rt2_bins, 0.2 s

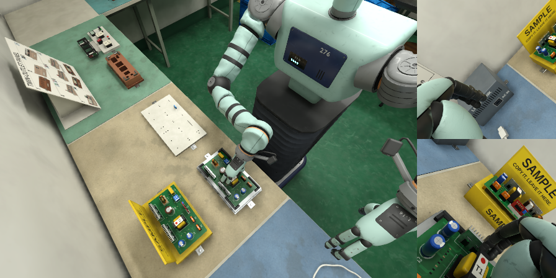R 474 80 73, 4 2 -100, 100 0 4, 37, tips 13 14 104, 18 64 106, 3 65 105. L 442 348 345, 0 0 -100, -100 0 0, 81, tips 13 10 103, 18 -89 104, 3 -90 105. Base. Camera 645 225 767, -26 -41 -87, -78 62 -7

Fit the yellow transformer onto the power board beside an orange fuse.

0 127 128 124 129 127 128 184 128 128 128 128 128 128 128 128 128 128 128 128 128 128 128 0 128 128 128 128 128 128 128 128 128 128 128 128
